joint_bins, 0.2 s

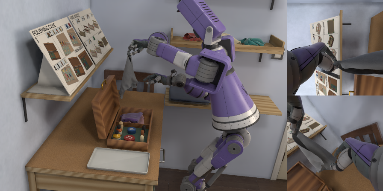R joints 8 16 -16 134 -22 -42 107, 473 -118 194, 74 61 -29, 66 -75 8, 17, tips 15 24 124, 15 69 126, 6 43 74, -10 40 66. L joints 123 -14 -98 69 32 -111 44, 576 -71 374, 33 79 -51, -94 22 -26, 0, tips 16 -40 123, 18 -56 124, 7 -45 63, -10 -43 55. Torso joints 463. Base. Camera -147 1474 826, 34 -85 -39, -92 -39 5

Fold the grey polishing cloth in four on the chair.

127 119 120 127 107 130 139 42 128 128 128 128 127 128 128 128 128 128 128 128 128 127 128 126 128 129 127 0 128 128 128 128 128 128 128 128 128 128 128 128 128 128 128 128
